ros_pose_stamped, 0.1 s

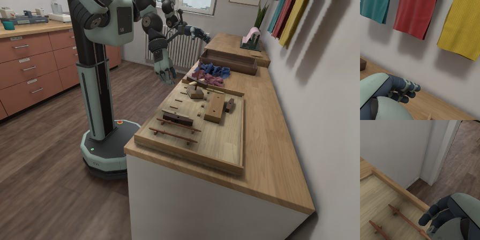R 542 -383 1001, 48 28 -83, 16 -96 -23, 15, tips 14 20 91, 14 58 91, 5 37 62, -9 33 55. L 537 78 1078, 66 -67 -35, -72 -70 -2, 81, tips 13 10 103, 18 -89 104, 3 -89 105, -11 -90 102. Base. Camera 699 -964 1255, -16 81 -57, 95 28 12
right_pose: {position: {x: 0.5419, y: -0.3833, z: 1.0011}, orientation: {x: -0.956, y: -0.048, z: -0.256, w: 0.134}}
right_gripper: {position: 0.0149}
right_thumb: {thumb_x: 0.0140, thumb_y: 0.0197, thumb_z: 0.0908}
right_index: {index_x: 0.0141, index_y: 0.0577, index_z: 0.0915}
right_middle: {middle_x: 0.0052, middle_y: 0.0367, middle_z: 0.0623}
right_ring: {ring_x: -0.0086, ring_y: 0.0334, ring_z: 0.0552}
left_pose: {position: {x: 0.5371, y: 0.0781, z: 1.0785}, orientation: {x: 0.756, y: -0.323, z: 0.527, w: 0.215}}
left_gripper: {position: 0.0806}
left_thumb: {thumb_x: 0.0126, thumb_y: 0.0103, thumb_z: 0.1033}
left_index: {index_x: 0.0178, index_y: -0.0890, index_z: 0.1043}
left_middle: {middle_x: 0.0033, middle_y: -0.0895, middle_z: 0.1053}
left_ring: {ring_x: -0.0106, ring_y: -0.0901, ring_z: 0.1021}
base: {forward: 0.0000, left: 0.0000, turn_left: 0.000}

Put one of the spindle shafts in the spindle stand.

right_pose: {position: {x: 0.5496, y: -0.4023, z: 0.9662}, orientation: {x: -0.976, y: -0.036, z: -0.193, w: 0.098}}
right_gripper: {position: 0.0141}
right_thumb: {thumb_x: 0.0140, thumb_y: 0.0177, thumb_z: 0.0908}
right_index: {index_x: 0.0141, index_y: 0.0567, index_z: 0.0914}
right_middle: {middle_x: 0.0052, middle_y: 0.0357, middle_z: 0.0623}
right_ring: {ring_x: -0.0086, ring_y: 0.0344, ring_z: 0.0552}
left_pose: {position: {x: 0.5371, y: 0.0784, z: 1.0781}, orientation: {x: 0.756, y: -0.323, z: 0.528, w: 0.215}}
